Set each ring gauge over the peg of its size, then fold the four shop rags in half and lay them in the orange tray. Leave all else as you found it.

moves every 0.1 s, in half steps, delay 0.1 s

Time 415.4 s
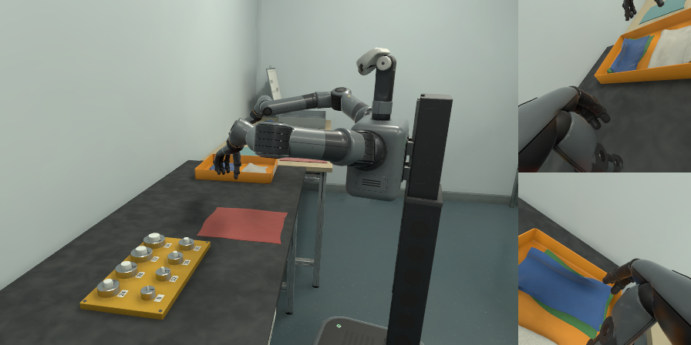C516 R478590714495600498403496525096t517488622i529605624m506600625r483597623e593533695 L473598607502600509563505422050t517486624i527420625m506419625r484420621e508542496

hold
R499500498i500501500m500501500r500501499
R497504488500498500500t500505501i500501500m500498500
R493508475498498501500t500502501i500499500m500497500r500497500
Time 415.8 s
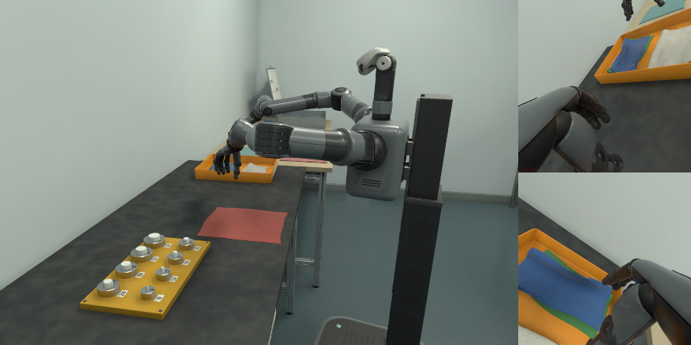C516 R478590714495600498403496525096t517487622i529602625m506607625r482606621e593533695 L473598607502600509563505422050t517486624i527420625m506419625r484420621e508542496

R487514462498496501500t500503501m500495500r500497500
R483516455499496502500t500508502m500499501r501494500e488496495
R482518451499496502500t500517503i500497501m500498501
R484518448t500506501i500501499m500495500r500495500
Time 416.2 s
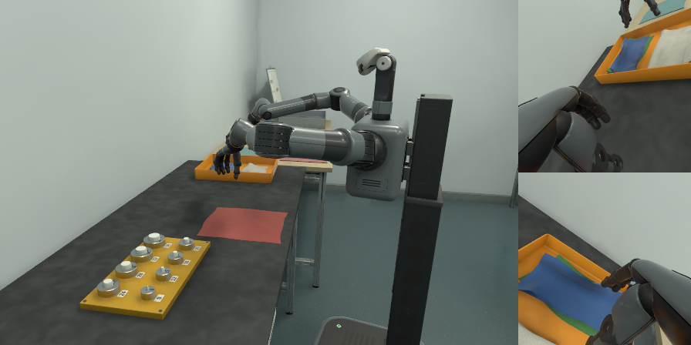C516 R475593705495600497403495522090t517494624i528597626m506603625r483601621e591533694 L473598607502600509563505422050t517486624i527420625m506419625r484420621e508542496

R484518450499498502500t500501499i500501498m500496499r500495500
R482518451499496502500t500497498i500499498m500495499r501494500
R484518450499496502500t500500499i500495498m500495500r500495500
R484518448499496502500t500503500i499493499m500493500r501494500
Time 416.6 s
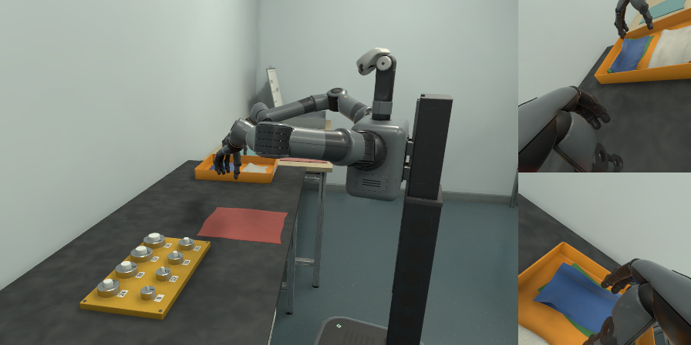C516 R471597693493600496402494520080t517499624i528594625m506597624r483593621e588534693 L473598607502600509563505422050t517486624i527420625m506419625r484420621e508542496

R482520451498496501500t500505500i500496500r500495500e483502492
R483522455498496501500t500505500i499495500m500495500r501494500e479502491
R482530464499498502500t500504500i500496500m500495500e479512493
R482542474t500504500i500495500m500495500r500495500e478520494
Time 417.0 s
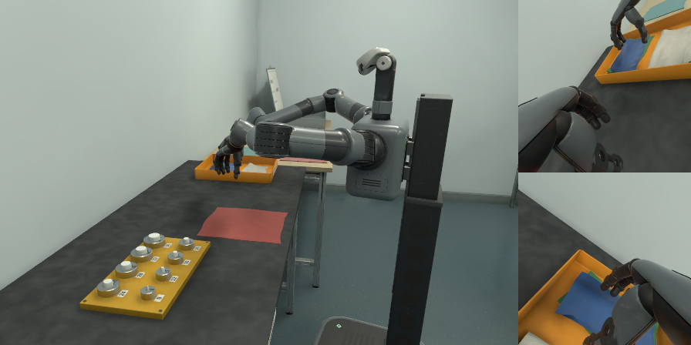C516 R468602684493600494402494517069t517504624i527588625m506591624r484587621e584534692 L473598607502600509563505422050t517486624i527420625m506419625r484420621e508542496

R481548483t500504500i500496500m500495500e473520491
R476546490t500504500m500495500
R466532497t500501500i500499500m500499500
R455518502t500508500i500495500m500498500
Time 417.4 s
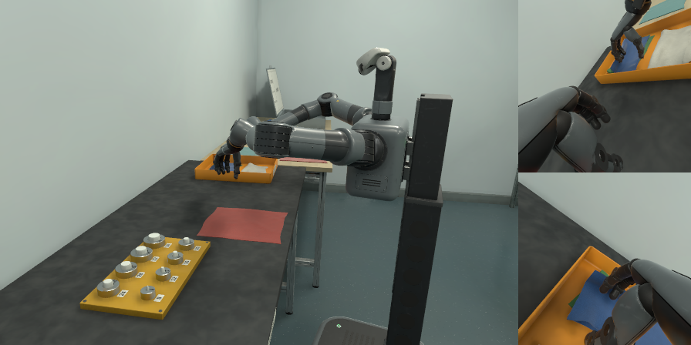C516 R463611681492600494402494517059t517508624i527583625m506585624r484584621e578539690 L473598607502600509563505422050t517486624i527420625m506419625r484420621e508542496

R452512507t500502500i500499500
R455512508t500505500i500497500m500498500
R464508506t500498500i500502500
R476508504
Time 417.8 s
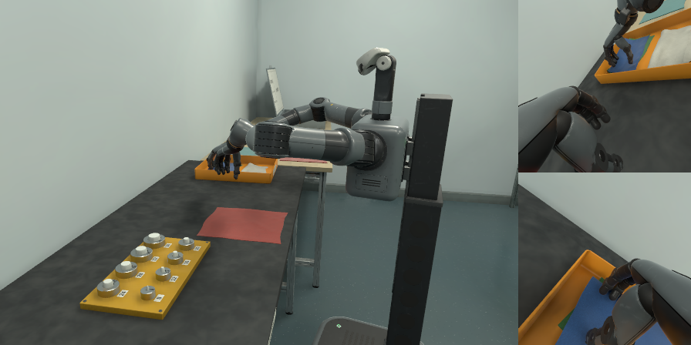C516 R453614682492600494402493517053t517512624i527581625m506583625r484584621e569544685 L473598607502600509563505422050t517486624i527420625m506419625r484420621e508542496

hold
hold
R500498500500500500500
hold
